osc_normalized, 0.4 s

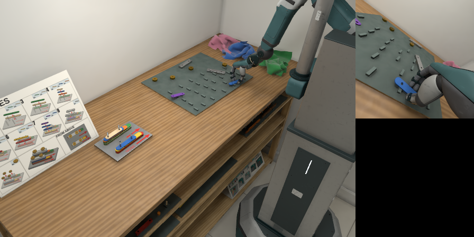R 90 527 26, -8 2 -100, 20 98 0, 16, tips 15 30 124, 24 61 125, 6 61 125. Base. Camera -1190 -147 924, 59 49 -64, 66 -75 3

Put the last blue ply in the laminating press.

[0.000, 0.000, 0.000, 0.000, 0.000, 0.000, 1.00, 0.007, 0.049, -0.017, -0.003, -0.028, -0.009, -0.005, -0.025, -0.018, 0.000, 0.000, 0.000]
